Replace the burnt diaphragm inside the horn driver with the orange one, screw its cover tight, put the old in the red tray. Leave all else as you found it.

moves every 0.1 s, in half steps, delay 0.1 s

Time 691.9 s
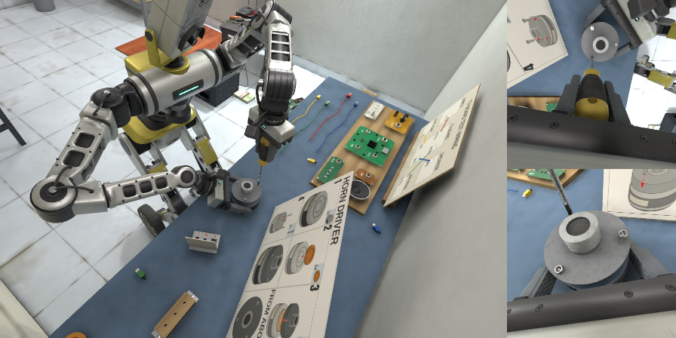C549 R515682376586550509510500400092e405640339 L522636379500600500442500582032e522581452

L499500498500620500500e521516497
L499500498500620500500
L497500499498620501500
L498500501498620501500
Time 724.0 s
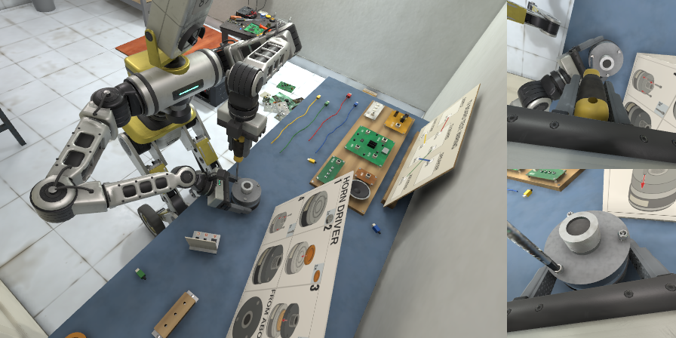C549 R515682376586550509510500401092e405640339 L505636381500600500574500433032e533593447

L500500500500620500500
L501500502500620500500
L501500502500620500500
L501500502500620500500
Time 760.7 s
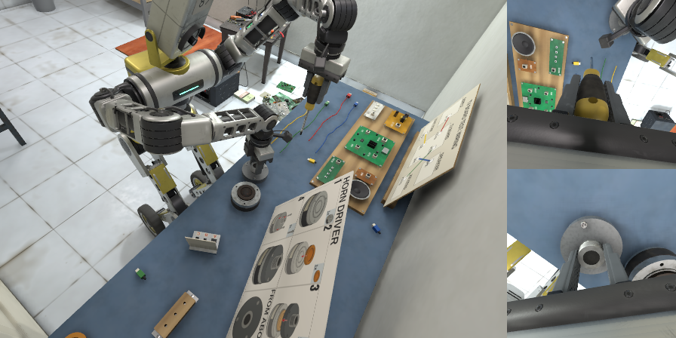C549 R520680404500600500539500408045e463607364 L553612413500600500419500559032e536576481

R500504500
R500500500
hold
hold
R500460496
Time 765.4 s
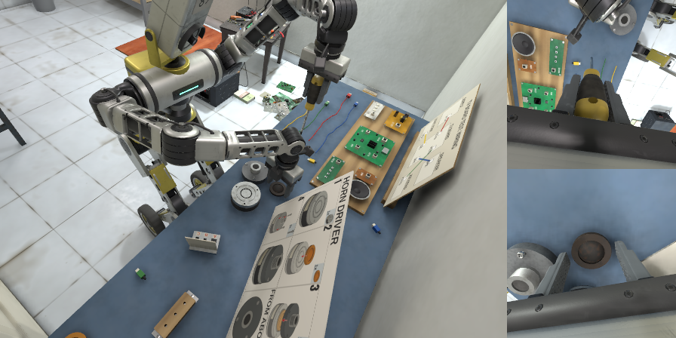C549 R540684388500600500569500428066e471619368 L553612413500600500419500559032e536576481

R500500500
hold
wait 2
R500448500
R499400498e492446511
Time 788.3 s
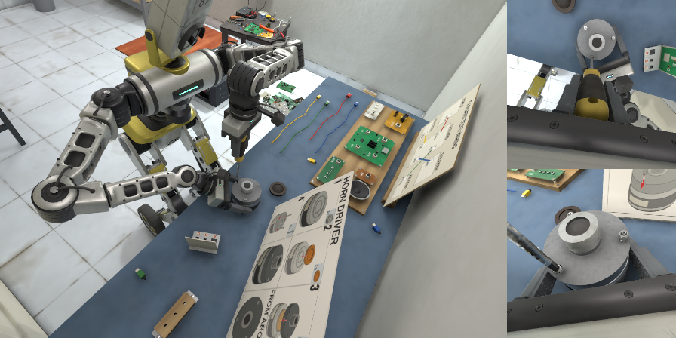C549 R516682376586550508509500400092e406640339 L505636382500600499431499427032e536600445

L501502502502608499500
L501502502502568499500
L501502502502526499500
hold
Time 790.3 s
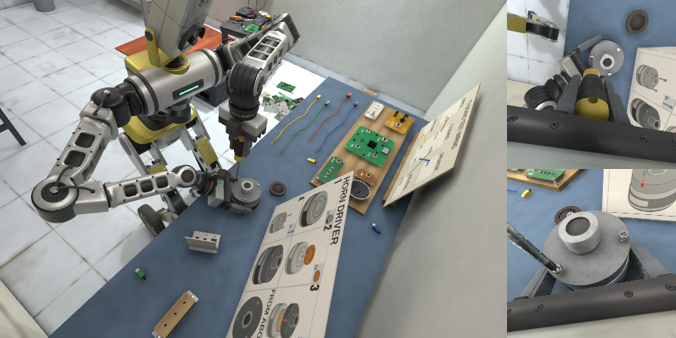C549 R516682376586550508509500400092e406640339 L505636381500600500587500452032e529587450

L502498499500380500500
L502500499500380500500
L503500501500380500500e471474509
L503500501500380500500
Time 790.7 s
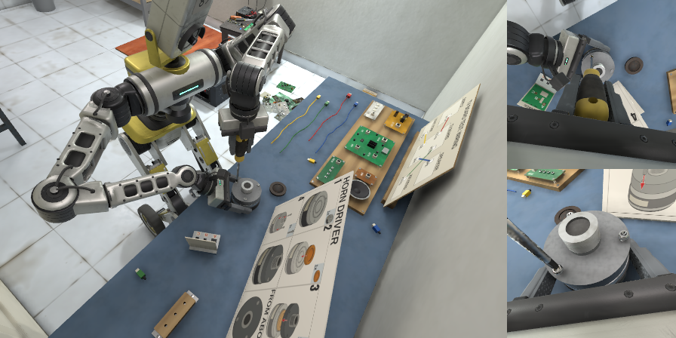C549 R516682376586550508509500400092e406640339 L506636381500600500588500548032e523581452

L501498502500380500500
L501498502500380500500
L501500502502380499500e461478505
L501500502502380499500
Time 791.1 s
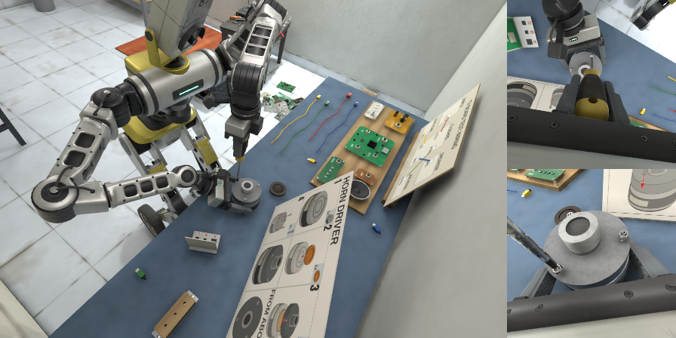C549 R516682376586550508509500400092e406640339 L506636382500600500517500599032e516576453

L501500502500384500500e487494502
L500504500500414500500e512504501
L500508500501456502500e519508498
L500506500500524500500e525514497
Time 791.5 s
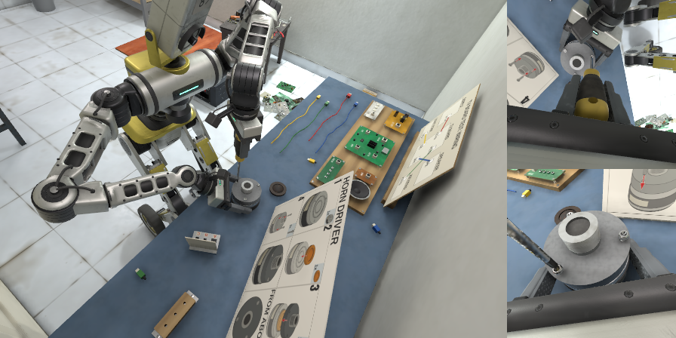C549 R516682376586550508509500400092e406640339 L506636382500600500456500590032e515576453

L500504500500586500500
L502504499500616500500
L502502499500622500500
L500502500500622500500
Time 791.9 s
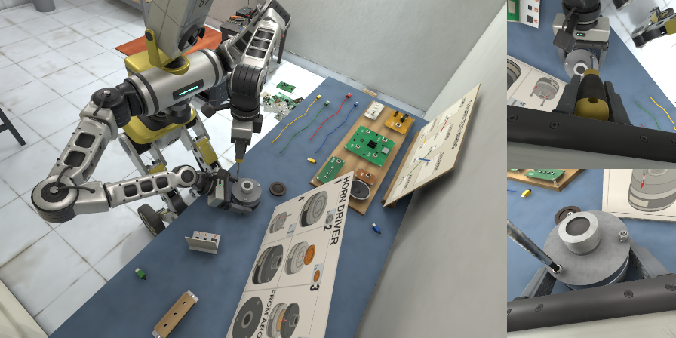C549 R516682376586550508509500400092e406640339 L506636381500600500528500596032e523581452

L499502498500622500500e524522491
L499502498500622500500
L500502500500622500500
L500502500500620500500e515518495
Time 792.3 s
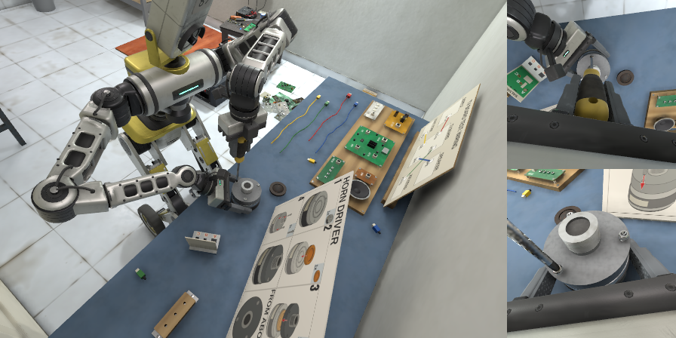C549 R516682376586550508509500400092e406640339 L506636381500600500593500537032e528586450

L500502500500620500500
L498502501500620500500
L498502501500620500500
L498502501500620500500e515522495
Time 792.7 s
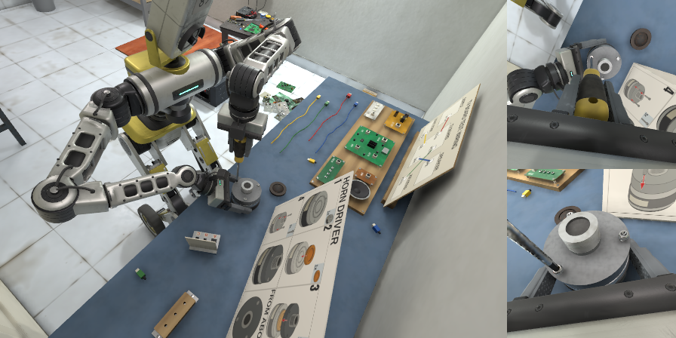C549 R516682376586550508509500400092e406640339 L505637381500600500587500451032e531590448

L499502503500620500500
L499502503500622500500
L501502502501622502500
L501502502501620502500e513522494
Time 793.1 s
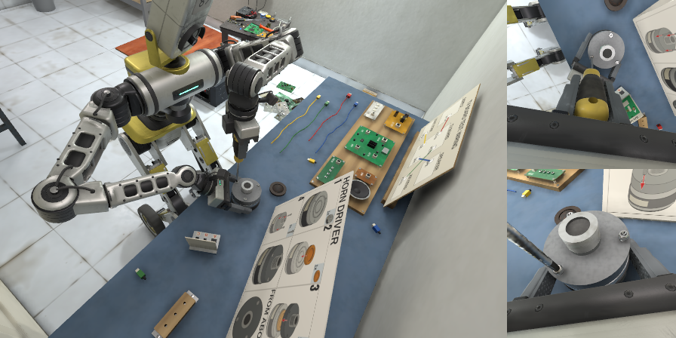C549 R516682376586550508509500400092e406640339 L505637382501600500515500401032e534595446

L501502502501620502500
L499502503500620500500
L501502502500620500500
L501502502502620499500
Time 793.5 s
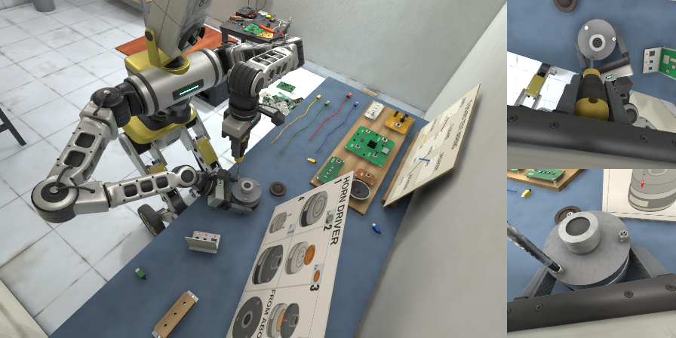C549 R516682376586550508509500400092e406640339 L505637382500600499432499426032e536600445

L501502502502614499500
L501498502502586499500
L501494502502546499500
L501492502503476501500
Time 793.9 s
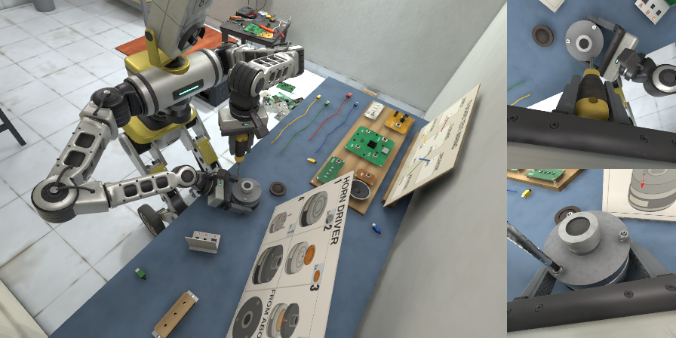C549 R516682376586550508509500400092e406640339 L506636382500600499402500480032e537603444

L498496501502414499500
L497498499500384500500
L497500499500380500500
L499500498500380500500
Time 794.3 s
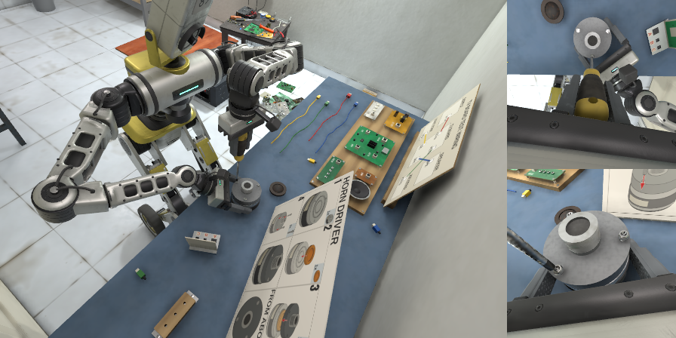C549 R516682376586550508509500400092e406640339 L505636382500600500433500425032e536601444

L499500498500380500500
L499498498498380501500e490472511
L501498497500380500500
L501498497500378500500
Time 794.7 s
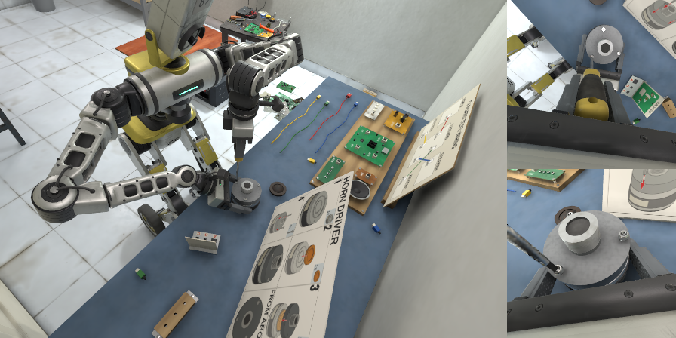C549 R516682376586550508509500400092e406640339 L505636382500600500527500404032e534595446

L499500498500378500500
L500500500500380500500
L502500499500380500500
L502498499500380500500e485474509
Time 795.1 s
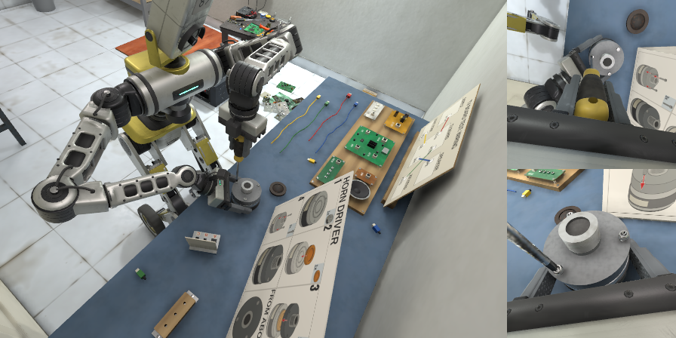C549 R516682376586550508509500400092e406640339 L505636381500600500592500462032e532591448

L502498499500380500500
L502500499500380500500
L503500501500380500500
L501500502500380500500e476472511
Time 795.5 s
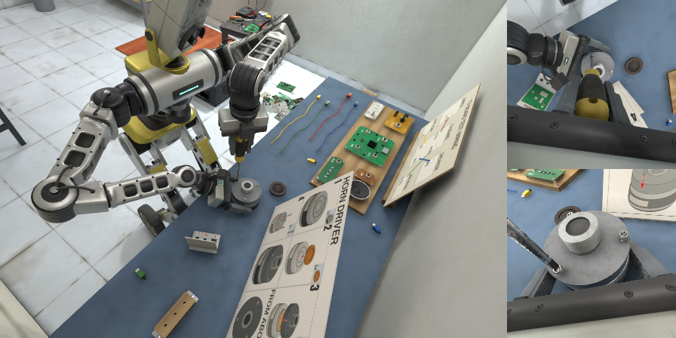C549 R516682376586550508509500400092e406640339 L506636381500600500588500548032e528586450

L501500502500380500500
L501498502500380500500
L501498502500380500500
L501500502501380502500
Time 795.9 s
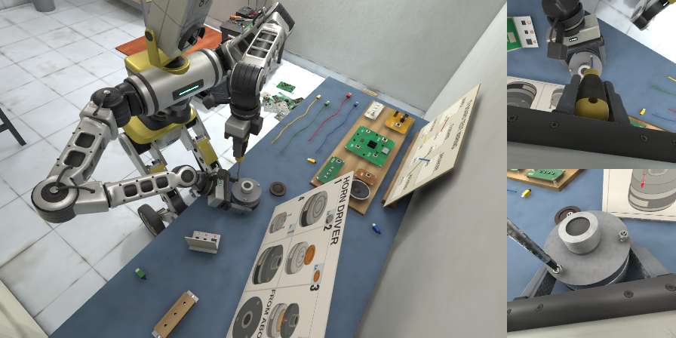C549 R516682376586550508509500400092e406640339 L506636382500600499517501599032e523580452

L501500502503388501500e467478505
L500500500502430499500
L500498500500474500500
hold
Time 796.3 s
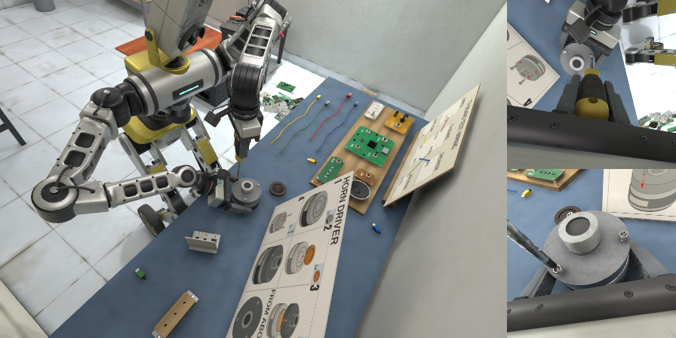C549 R516682376586550508509500400092e406640339 L506636382500600500464500593032e518577453

hold
L500504500500486500500
L500510500500480500500
L500508500500528500500
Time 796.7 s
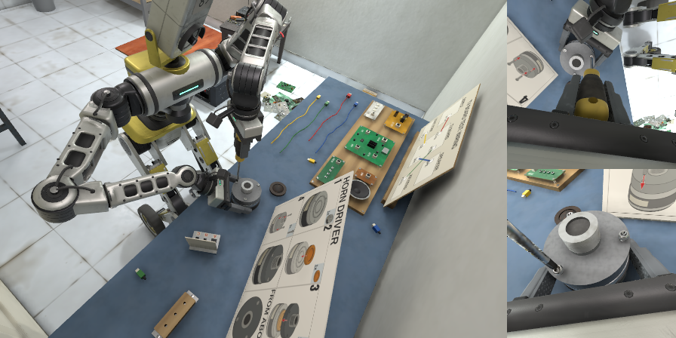C549 R516682376586550508509500400092e406640339 L506636382500600499456500590032e518577453

L500504500502586499500
L502502499502616499500
L500502500500622500500
L500502500500622500500
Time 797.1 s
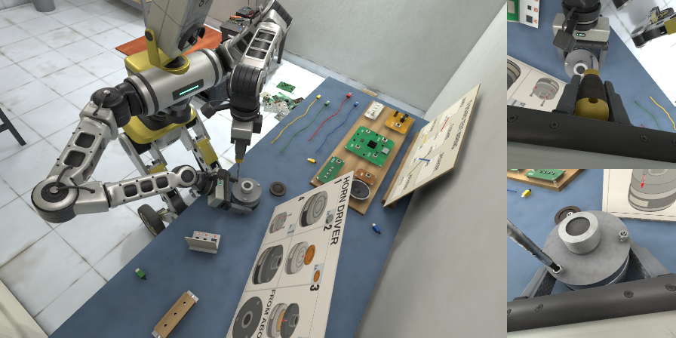C549 R516682376586550508509500400092e406640339 L506637381500600500529500596032e524581452

L499502498500620500500e523524492
L499502498500620500500
L500502500500620500500
L500502500500620500500
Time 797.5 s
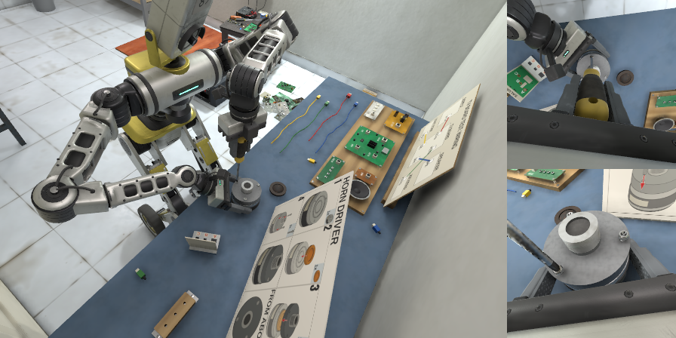C549 R516682376586550508509500400092e406640339 L505637381500600500593500537032e529587449

L500502500500620500500e516522492
L498502501500622500500
L498502501500622500500
L498502501500620500500
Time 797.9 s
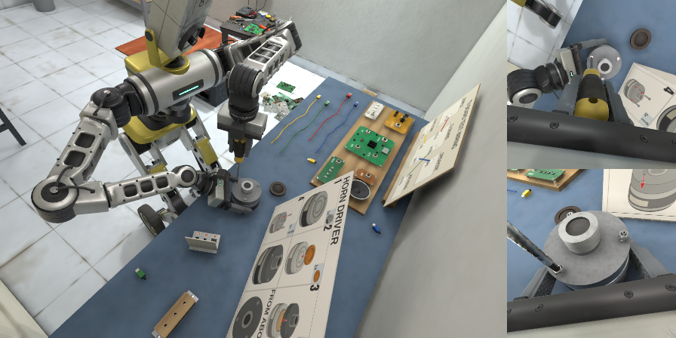C549 R516682376586550508509500400092e406640339 L505637381501600500587499450032e532592448

L501502502501620502500
L501502502501620502500e513522494
L499502503501620502500
L499502503500620500500
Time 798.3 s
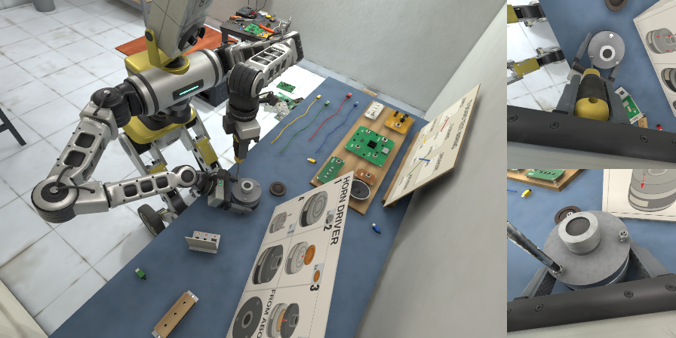C549 R516682376586550508509500400092e406640339 L505637382500600500516500401032e535597446

L499502503500620500500
L501502502501620502500
L501502502501622502500e504506498
L501502502500622500500e501496502
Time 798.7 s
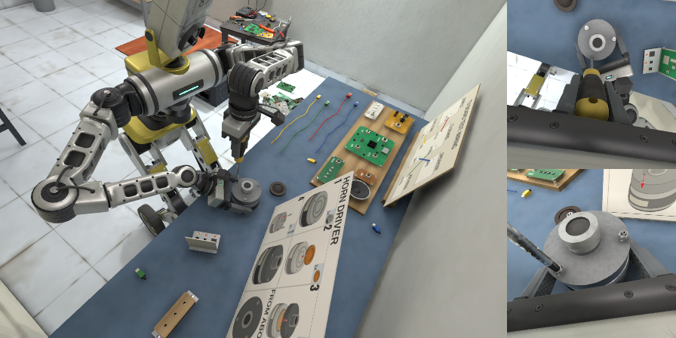C549 R516682376586550508509500400092e406640339 L505637382500600499441500419032e536600445

L501502502502614499500
L501498502502586499500
L501494502502544499500e496496500
L499492503503476501500e489472510
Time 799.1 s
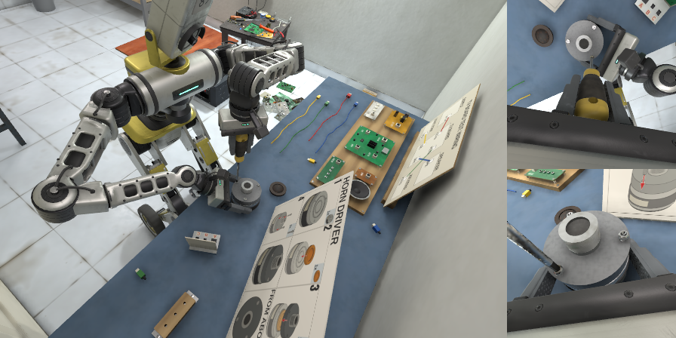C549 R516682376586550508509500400092e406640339 L505636382500600499402500479032e537601445

L498494501503414501500e485466511
L499498498500384500500
L499500498500380500500
L497500499500380500500
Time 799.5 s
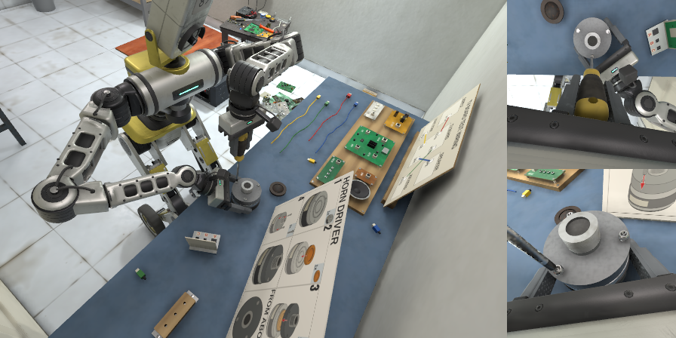C549 R516682376586550508509500400092e406640339 L505636382500600500434500425032e535596446

L499500498500380500500e485474509
L499498498500380500500
L501498497500380500500
L501500497500380500500
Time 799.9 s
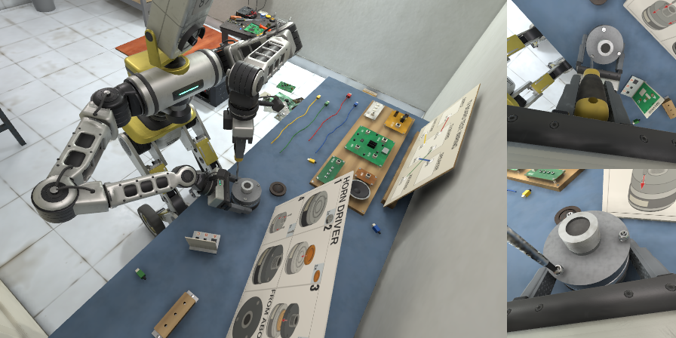C549 R516682376586550508509500400092e406640339 L505636382500600500528500404032e531590448

L501500497500380500500e480472509
L502498499500380500500
L502498499500380500500
L500500500500380500500
